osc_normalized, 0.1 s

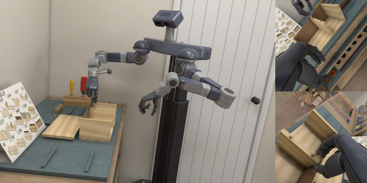R 489 -123 192, 0 0 -100, 51 86 0, 20, tips 15 29 124, 24 65 125, 6 65 125, -10 40 66, -22 39 59. L 338 211 204, 0 1 -100, -50 87 1, 34, tips 15 -22 125, 24 -71 125, 6 -71 126, -10 -40 66, -22 -39 60. Base. Camera 1301 1229 678, -63 -74 -25, -77 62 10

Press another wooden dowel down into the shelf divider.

[0.000, 0.000, 0.000, 0.000, 0.000, 0.000, 0.56, 0.000, 0.000, 0.000, 0.000, 0.000, 0.000, 0.000, 0.000, 0.000, 0.000, 0.000, 0.000, 0.000, 0.000, 0.000, 0.000, 0.000, 0.000, 0.000, 0.000, 0.000, 0.29, 0.000, 0.000, 0.000, 0.000, 0.000, 0.000, 0.000, 0.000, 0.000, 0.000, 0.000, 0.000, 0.000, 0.000, 0.000, 0.000, 0.000, 0.000]
